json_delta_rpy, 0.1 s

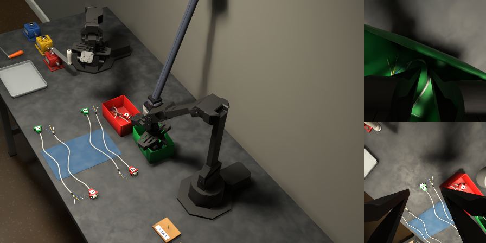R 201 -184 207, 3 -6 -100, -79 61 -6, 53. L 113 200 25, -13 1 -99, 96 25 -12, 14. Camera 874 1291 1495, -45 -56 -70, -83 55 9

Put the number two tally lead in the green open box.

{"left": {"grip": 0.27}}
